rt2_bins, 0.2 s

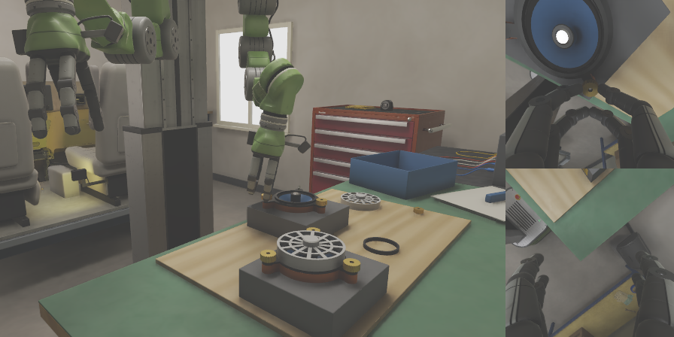R 357 -503 284, 15 2 -99, 78 -61 11, 126, tips 18 -74 147, 18 74 147, -18 74 147, -18 -74 147. L 364 -102 99, -14 -10 -99, 55 -84 0, 18, tips 19 17 147, 18 -17 147, -18 -6 143, -18 6 143. Base. Camera 907 -726 351, -65 72 -23, 74 67 1

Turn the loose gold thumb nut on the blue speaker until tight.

0 128 128 128 128 128 128 0 128 128 128 128 128 128 128 128 128 128 128 128 129 127 129 128 128 141 217 128 134 130 128 120 130 128 125 129 128 131 129 128 128 128
